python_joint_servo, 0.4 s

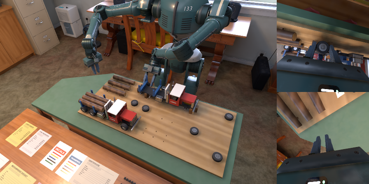R joints 69 73 -83 96 -97 78 -50, 426 -420 114, -1 0 -100, 96 -29 -1, 16. L joints 77 -18 -128 102 -145 93 -41, 324 -88 48, 71 1 -71, -1 100 0, 43. Torso joints 502. Base. Camera 1116 342 845, -61 -39 -69, -49 87 -6
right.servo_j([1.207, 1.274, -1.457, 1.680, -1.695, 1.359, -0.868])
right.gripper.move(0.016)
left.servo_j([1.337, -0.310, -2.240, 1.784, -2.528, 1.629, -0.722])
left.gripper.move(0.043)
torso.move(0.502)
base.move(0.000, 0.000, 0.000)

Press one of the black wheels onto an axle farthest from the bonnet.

right.servo_j([1.199, 0.940, -1.511, 1.362, -1.737, 1.294, -0.643])
left.servo_j([1.336, -0.311, -2.242, 1.783, -2.529, 1.628, -0.722])
left.gripper.move(0.032)
